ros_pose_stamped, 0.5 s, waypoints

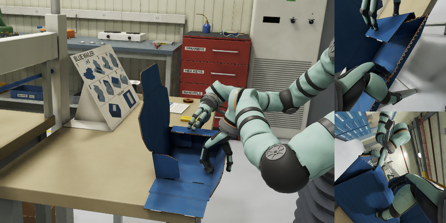R 512 -113 876, 40 50 -76, 3 83 56, 59, tips 13 3 104, 17 73 105, 3 76 105. L 424 22 820, -23 12 -96, -95 20 25, 35, tips 12 -13 104, 17 -61 105, 3 -61 106. Base. Camera 427 946 1255, 15 -94 -29, -98 -17 4
right_pose: {position: {x: 0.5118, y: -0.1133, z: 0.8757}, orientation: {x: 0.073, y: 0.937, z: 0.283, w: 0.194}}
right_gripper: {position: 0.0590}
right_thumb: {thumb_x: 0.0127, thumb_y: 0.0028, thumb_z: 0.1040}
right_index: {index_x: 0.0173, index_y: 0.0729, index_z: 0.1054}
right_middle: {middle_x: 0.0031, middle_y: 0.0761, middle_z: 0.1051}
left_pose: {position: {x: 0.4237, y: 0.0218, z: 0.8203}, orientation: {x: 0.619, y: -0.774, z: -0.121, w: 0.055}}
left_gripper: {position: 0.0353}
left_thumb: {thumb_x: 0.0121, thumb_y: -0.0133, thumb_z: 0.1044}
left_index: {index_x: 0.0169, index_y: -0.0613, index_z: 0.1048}
left_middle: {middle_x: 0.0035, middle_y: -0.0611, middle_z: 0.1055}
base: {forward: 0.0000, left: 0.0000, turn_left: 0.000}

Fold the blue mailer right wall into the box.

right_pose: {position: {x: 0.5211, y: -0.1151, z: 0.8641}, orientation: {x: 0.043, y: 0.956, z: 0.197, w: 0.212}}
right_gripper: {position: 0.0460}
right_thumb: {thumb_x: 0.0128, thumb_y: 0.0031, thumb_z: 0.1041}
right_index: {index_x: 0.0186, index_y: 0.0687, index_z: 0.1054}
right_middle: {middle_x: 0.0030, middle_y: 0.0763, middle_z: 0.1049}
left_pose: {position: {x: 0.4221, y: 0.0227, z: 0.8286}, orientation: {x: 0.625, y: -0.777, z: -0.078, w: 0.020}}
left_gripper: {position: 0.0433}
left_thumb: {thumb_x: 0.0123, thumb_y: -0.0126, thumb_z: 0.1042}
left_index: {index_x: 0.0177, index_y: -0.0664, index_z: 0.1052}
left_middle: {middle_x: 0.0035, middle_y: -0.0665, middle_z: 0.1048}
base: {forward: 0.0001, left: -0.0001, turn_left: 0.000}
